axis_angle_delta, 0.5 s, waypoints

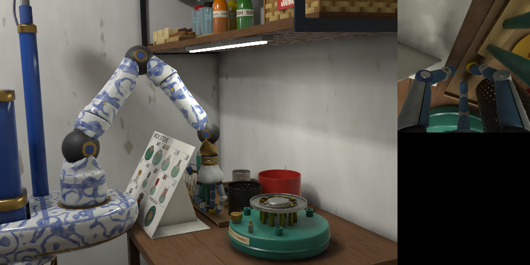R 462 -49 39, 1 1 -100, 100 -5 1, 33, tips 0 -25 147, 21 11 145, -22 13 146. Base. Camera -107 -1376 500, 37 92 -14, 93 -38 -3

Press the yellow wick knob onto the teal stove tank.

position: -0.2 -1.7 -0.4; rotation: -0.76 0.65 -0.03 0.7; gripper: 3.6; thumb: 0.0 0.0 0.0; index: 0.3 0.4 0.4; middle: 0.0 0.0 0.1
base: 0.0 0.0 0.0
